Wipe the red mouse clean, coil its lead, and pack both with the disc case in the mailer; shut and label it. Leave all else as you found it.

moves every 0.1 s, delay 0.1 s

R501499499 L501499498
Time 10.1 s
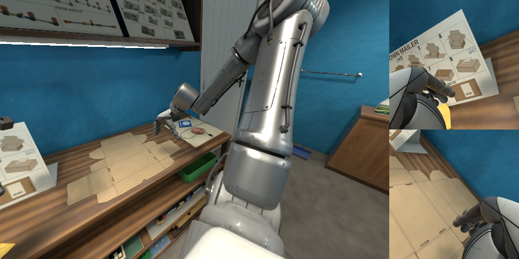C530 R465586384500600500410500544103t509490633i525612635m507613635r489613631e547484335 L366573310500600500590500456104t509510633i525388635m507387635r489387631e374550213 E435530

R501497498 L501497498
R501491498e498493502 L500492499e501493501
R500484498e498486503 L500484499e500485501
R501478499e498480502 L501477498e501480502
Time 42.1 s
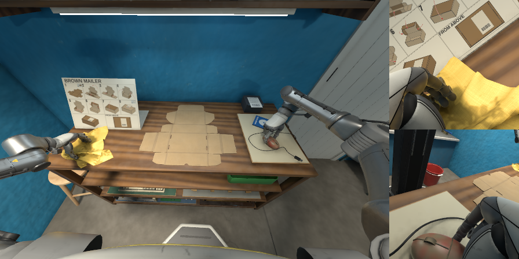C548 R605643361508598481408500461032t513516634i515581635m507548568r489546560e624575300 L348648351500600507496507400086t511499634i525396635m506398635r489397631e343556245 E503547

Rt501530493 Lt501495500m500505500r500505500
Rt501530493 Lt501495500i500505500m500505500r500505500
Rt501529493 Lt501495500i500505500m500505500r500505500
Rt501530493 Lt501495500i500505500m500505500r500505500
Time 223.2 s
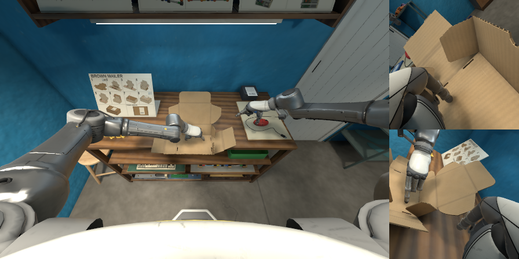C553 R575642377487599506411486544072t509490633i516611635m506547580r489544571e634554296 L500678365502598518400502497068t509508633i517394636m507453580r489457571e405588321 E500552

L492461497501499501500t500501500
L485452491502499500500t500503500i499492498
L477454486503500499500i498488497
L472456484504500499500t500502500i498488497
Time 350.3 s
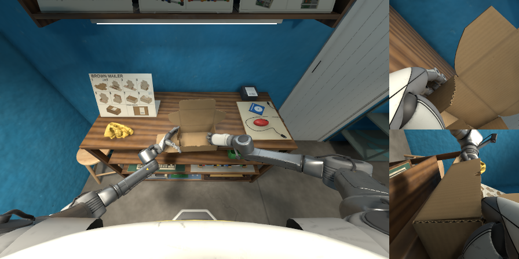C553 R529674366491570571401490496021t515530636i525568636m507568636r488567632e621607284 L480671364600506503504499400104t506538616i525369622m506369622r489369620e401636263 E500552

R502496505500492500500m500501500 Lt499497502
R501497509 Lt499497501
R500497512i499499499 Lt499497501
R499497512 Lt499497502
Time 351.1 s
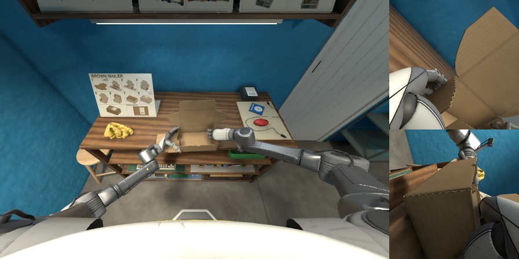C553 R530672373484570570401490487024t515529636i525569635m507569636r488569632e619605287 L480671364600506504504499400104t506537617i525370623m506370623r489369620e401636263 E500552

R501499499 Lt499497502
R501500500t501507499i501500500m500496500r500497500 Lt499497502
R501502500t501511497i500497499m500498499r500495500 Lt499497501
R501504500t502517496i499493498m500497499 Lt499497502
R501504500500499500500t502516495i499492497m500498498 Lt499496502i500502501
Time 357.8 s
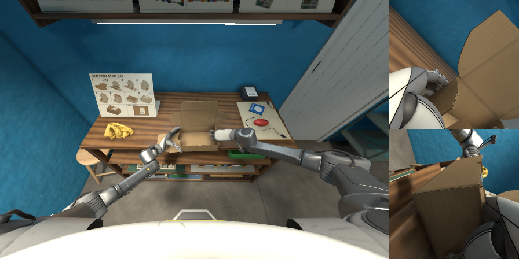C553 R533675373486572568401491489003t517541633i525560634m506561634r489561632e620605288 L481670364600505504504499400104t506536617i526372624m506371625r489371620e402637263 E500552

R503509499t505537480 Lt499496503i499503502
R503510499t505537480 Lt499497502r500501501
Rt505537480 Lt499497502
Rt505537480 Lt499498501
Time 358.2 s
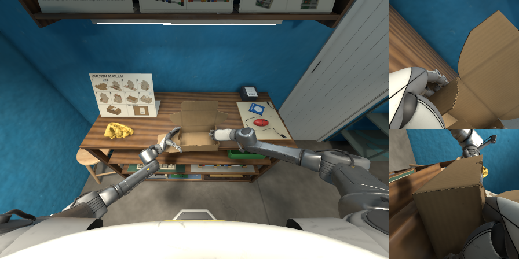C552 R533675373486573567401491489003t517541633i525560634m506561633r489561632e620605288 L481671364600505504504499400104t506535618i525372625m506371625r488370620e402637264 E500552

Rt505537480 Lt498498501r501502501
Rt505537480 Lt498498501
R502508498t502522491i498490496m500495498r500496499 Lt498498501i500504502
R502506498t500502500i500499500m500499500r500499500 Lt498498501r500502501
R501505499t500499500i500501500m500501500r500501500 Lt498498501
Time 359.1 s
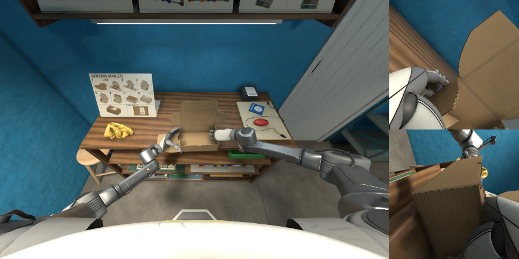C553 R533675372485572567401491488008t516538634i526563634m506563634r489563632e620605288 L481671364600505504504499400104t506536617i526373625m506372625r489371621e402637263 E500552

R498497498t500498499 Lt498497501
R498496498503499501500t500498499i500502500m500502500 Lt498497502
R499494498t500499500i500499500m500499500 Lt498497502
R499494498i500498500 Lt498497502
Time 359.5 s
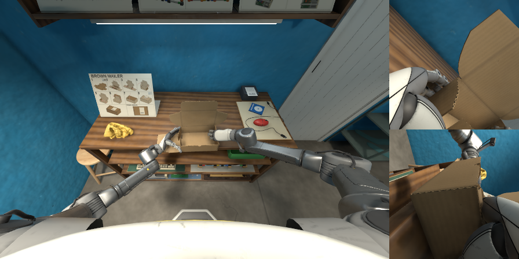C553 R532674372484571569401490488014t516536633i526566634m506566634r489566632e620605286 L481671364600505504504499400104t506536617i526373625m506372625r489371621e402637262 E500552

Ri499501500m501503501r500500499 Lt498497502
Rt500505499i499499500m501502501r500498499 Lt498497501
Rt500509498i498497499m500501500 Lt498497501
Rt500508498i499496499m500499500 Lt498497501
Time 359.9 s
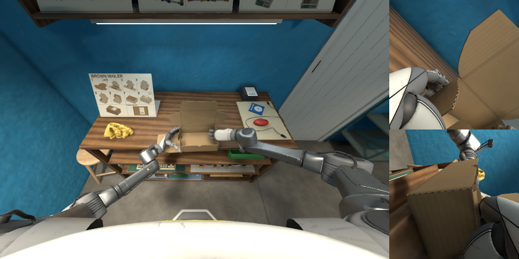C553 R532672372484570570401490487016t516535633i525568635m506568634r489566631e620605286 L481671364600505504504499400104t506536617i526373625m506372625r489371621e401637262 E500552

Rt500506499m500498500r500499500 Lt498497502
Rt500504499m500499500 Lt498497502
R499499499500499501500t500506498i500497499 Lt498497502
R500498499500496504500t500506498r500499500 Lt498497502
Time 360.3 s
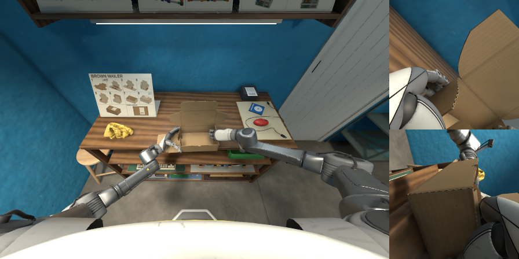C553 R532672372484570570401490487012t516537633i524566634m506566634r489564631e620605285 L480671364600505504504499400104t506536617i526373625m506372625r489371621e401637262 E500552

R502497500500493507500t500506498m500499500 Lt498497501
R503497500500492508500t499506499 Lt498497501
R503498501500494507500t500509498i499495499m500498500r500499500 Lt498497502m499501501
R501501500500497504500t500511496i499493498m500498499r500497499 Lt498496502
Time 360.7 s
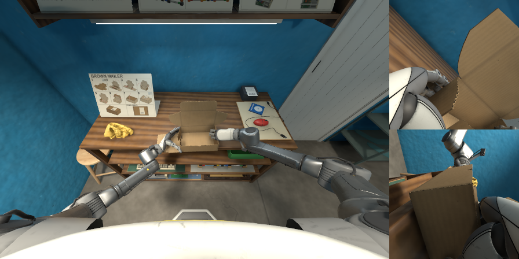C553 R533671372472568568404481479010t517539633i525566634m506566634r489564631e619610282 L480671364600505504504499400104t506537616i526373625m506372625r489372621e401637262 E500552

R500504500t500511496m500498499 Lt498497502
R500505499t500512496m500497499r500497499 Lt498497501
R500505499t500512496i500496499 Lt498497502m500501500
Rt499512496 Lt498497501
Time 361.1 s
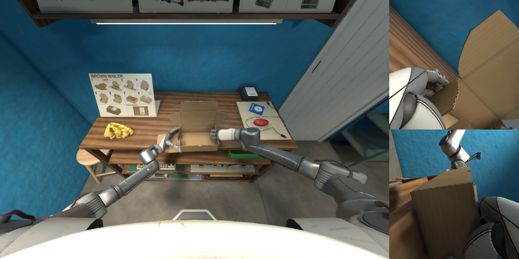C553 R533672372468567567405478477007t517540633i524562633m506563634r489563631e618612281 L481671364600505504504499400104t506536617i526373625m506372626r489372621e402637263 E500552

Rt499512496 Lt498497501
Rt499512496 Lt498497501
Rt499512496r500497499 Lt498498501
R501504498t499512496 Lt498498501i500503502
Rt499512496i499498500 Lt497498501
Rt499512496 Lt497497501
R501504498t498512496 Lt497497502i500504502m501502501
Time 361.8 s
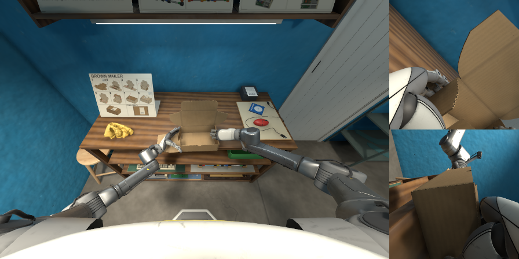C553 R533673372469568566405478478006t517540633i524563634m506563634r488563631e618612281 L481671364600505504504498400104t506536617i526372625m506372625r489371621e402637263 E500552

R501506498t498512496i500497499 Lt497497502
R501507498t498511496 Lt497497501
R501509498t498511496 Lt497497501
R501510498t498511496 Lt497497501
R501511498t501512496i499496499r500498500 Lt497497501
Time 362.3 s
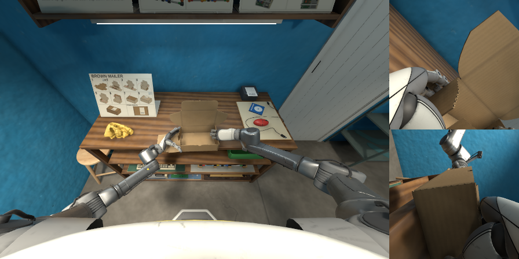C553 R533673373469568566405478478006t517540633i524562634m506563634r488563631e617612281 L481671364600505504504498400104t506535617i526372625m506372626r489371621e402637263 E500552

R501511498t501512496 Lt497497501
Rt501512496 Lt497498501r500502501
Rt501512496r500497499 Lt497498501
Rt501512496 Lt497498501
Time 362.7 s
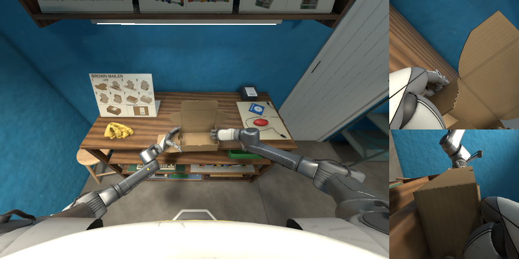C552 R533674373469569566405478478006t517540633i523562634m506563634r488563632e617612282 L481671364600505504504498400104t506535617i526372625m506372626r489371621e402637264 E500552

Rt501512496 Lt497497501
Rt501518493i500492497m500497499r500496499 Lt497497501
Rt503530486i499486494m500494497r500495498 Lt497497501
Rt504533484i498484493m500493497r501494498 Lt497498501
Rt504533483 Lt497498501
Rt504533483 Lt497498501
Rt504533483 Lt497497501
Rt504532483 Lt497497501
Rt504532483 Lt497497501
Rt504532483 Lt497498501
Rt504532484 Lt497498501
Rt504532484 Lt497498501
Rt504532484 Lt498498500i500503501m500501500
R501508498t504532483 Lt500499500i500501500r500501500
R501506498t504532483 Lt500501500i500499500m500499500r500499500
R501504499t504532484 Lt500501499i500499499m500499499r500499499
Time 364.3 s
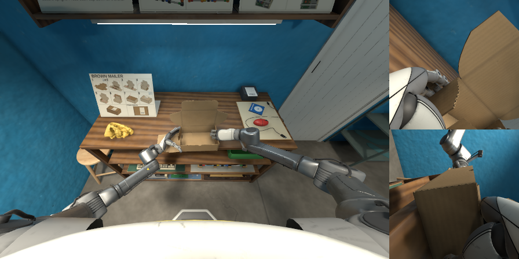C552 R533674373470569565405479479003t517541632i523561634m507562634r489562632e618612282 L481671364600505504504498400104t506535617i526372625m506371625r489371621e402637264 E500552

R501503499t504532484 Lt500502499i500499499m500499499r500499499
Rt504532484i499484493 Lt500502498m500498498r500498498
Rt504532484 Lt500503498i500496497m500496497r500496497
R500503499t504532484 Li499493494m500493494r500493494
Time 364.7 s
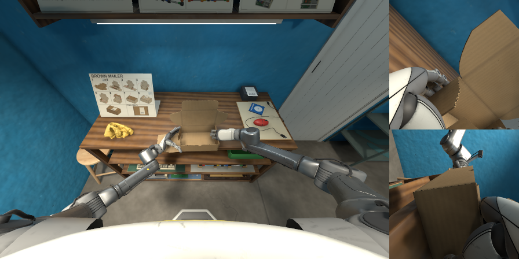C553 R533674372470569566405479478003t517541632i523561634m507562634r489562632e618612282 L481671364600505504504499400104t506537616i526370624m506370624r489370620e402637263 E500552

Rt504532484 Li499492493m500493493r500493493
Rt504532484 Lr500495495
Rt504532484
R500505499t504532484 Lt500499500
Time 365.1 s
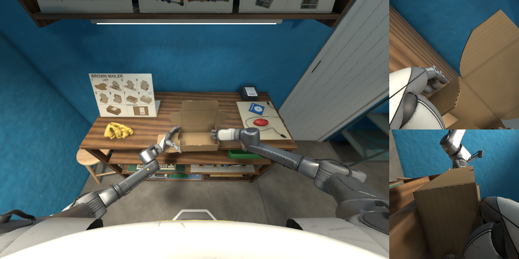C553 R533674372469569566405479478003t517541632i523561634m507562634r489562631e618612282 L481671364600505504504499400104t506539615i525362617m506362617r489362613e402637263 E500552

R500506499t504532484 Lt500498501
R500507499t504532483
R500508499t504532483
R500509498t504532484
R500510498t504532484
Rt504532484
Rt504532484
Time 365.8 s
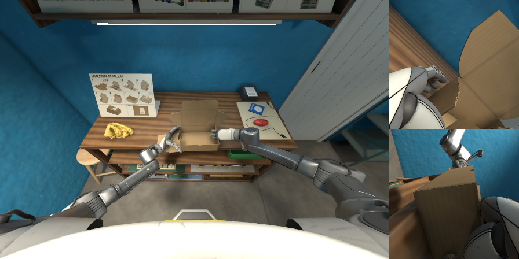C552 R533674373469569565405478478003t517541632i523561634m507562634r489562631e617612282 L481671364600505504504499400104t506537616i525362616m506362616r489361612e402637264 E500552

Rt504532484
Rt504532484
Rt502522491i499490496m500496498r500496499
Rt500505498i500497499m500499499r500499500
Rt500499500i500501500m500501500r500501500
hold
R501509499i500501500m500501500r500501500
Rt500501500i500501500m500501500r500501500
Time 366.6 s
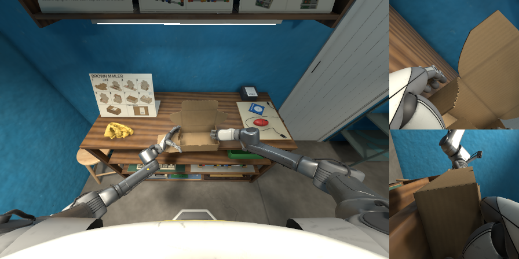C552 R533674372469570564405477478008t517538633i523563634m507563634r489563632e617612283 L481671364600505504504499400104t506537616i525362616m506362616r489361612e402637264 E500552

Rt500500499i500502500m500502500r500503500
R501508499t500500499m500502500
R501507499m500501500
hold
Rt499497501i501504501m500503501r500501500
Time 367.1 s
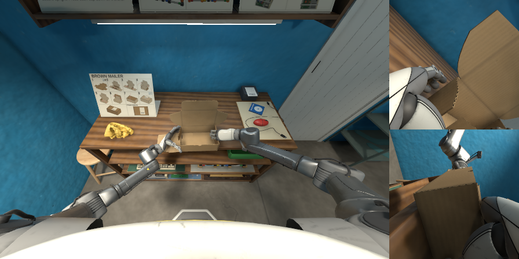C552 R533674372468570564405477478012t516537632i523566634m507565634r489566632e617612283 L481671364600505504504499400104t506537616i525362616m506362616r489361612e402637264 E500552

R501506499t500502500i501501500m500501501r500498500
Rt500510498i501495499m500499500
R501505500t502524492i499486496m499493498
Rt504533484i498481493m499490496
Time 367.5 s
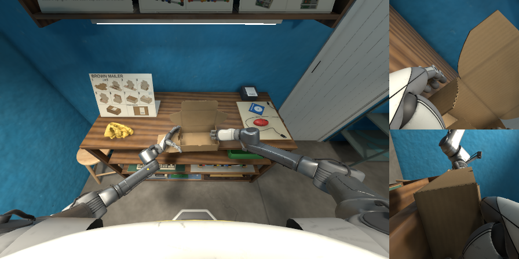C552 R533674372468570564405477478010t517538633i524565634m507565634r489565632e617612282 L481671364600505504504499400104t506537616i525362616m506362616r489361612e402637263 E500552

R501504499t504532484i498486494
Rt504533483i498486494m500493497r500497500
R500503499t503532483
Rt503532484
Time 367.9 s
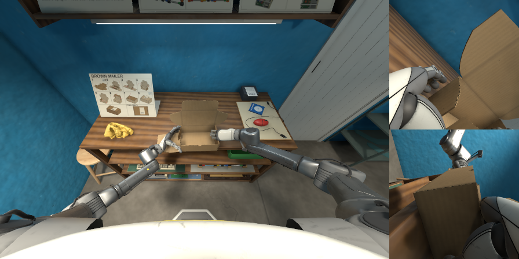C553 R533674372469569565405478479004t517541632i523561633m506562633r489563632e617612282 L481671364600505504504499400104t506537616i525362616m506362616r489361612e402637263 E500552

R500503500t503532484r500495498
Rt503532484r500496498
R500504500t503532483
R500505500t503532483r500496498
R500506500t503532483r500495498 Lr499499500
R500508500t503532483 Lr500499500
R500509499t503532484
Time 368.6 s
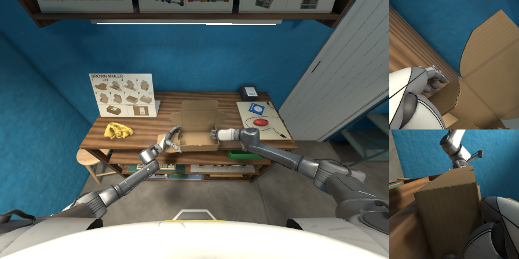C552 R533674372469569565405478478004t517541632i523561633m506562633r489562631e617612282 L481671364600505504504499400104t506537616i525362616m506362616r489361612e402637263 E500552

R500509499t504532484i499485494r500494498
Rt504532484
R500509499t504532484
Rt504532484r500496498
Rt504532484
R500508499t502522491i499490496m500495498r500497499
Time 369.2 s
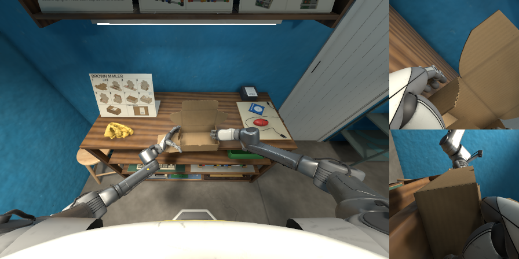C552 R533674373469570564405478479004t517541632i523561633m506562633r489562631e617612283 L481671364600505504504499400104t506537616i525362616m506362616r489360612e402637264 E500552

R500505499t500505498i500498499m500499499r500499500
R500502499t500499500i500501500m500501500r500501500
R500499499
R500496499i500501500m500501500r500501500
R500494500t500500499m500501500r500501500
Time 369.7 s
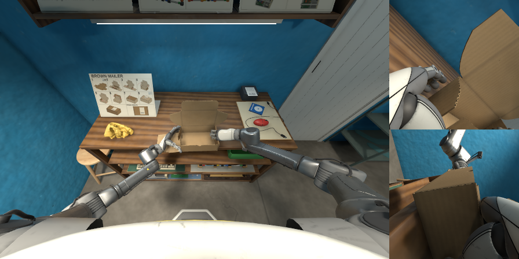C553 R533673372469569565405478478008t517538633i523563634m506563633r489563632e618612282 L481671364600506504504499400104t506537616i525362616m506362616r489360612e402637263 E500552

R500492500i500501500m500502500r500502500 Lr499501500
hold
hold
Rt499496501i501504501m500503501r500502500
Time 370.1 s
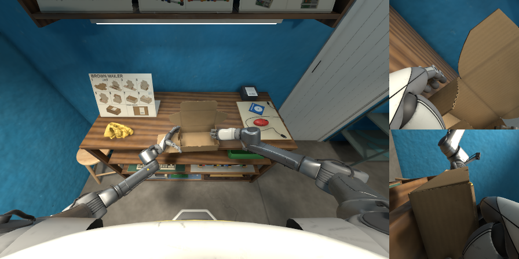C553 R533671372468567567405478476011t517537632i523565634m507565634r489565632e618611281 L481671364600505504504499400104t506537616i525362616m506362616r489361613e402637262 E500552

Rt499501501i501501501m500501501r500499500
Rt500507499i501497499m500499500
Rt500510498i500494499
Rt500507498i500496499
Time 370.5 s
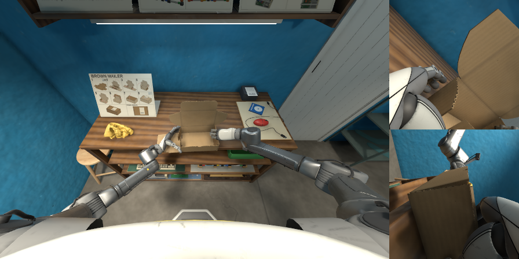C553 R533671372468567567405478476011t517538633i524567634m507566634r489565632e618612281 L481671363600505504504499400104t506538616i525362616m506362616r488361612e401637263 E500552

Rt500507498i499497499m500498500r500498499 Lt500499501
R500500499t500508498i500496499m500497500
R500501499t500508498r500496499
Rt500509497i500496499m500497499r500497499
